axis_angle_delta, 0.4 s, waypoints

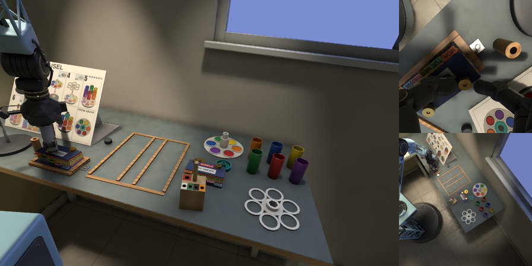R 648 234 853, 9 5 -99, 83 55 10, 24, tips 0 -25 157, 30 122 159, 0 22 160, -30 125 157. Camera 55 -239 1268, 88 -4 -48, 1 -100 9

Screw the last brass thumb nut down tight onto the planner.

position: 0.0 -0.1 -0.1; rotation: -0.57 0.79 -0.21 2.1; gripper: 1.4; thumb: 0.0 0.5 0.0; index: 0.0 0.3 -0.3; middle: 0.0 -0.6 0.0; ring: 0.0 -0.1 0.0
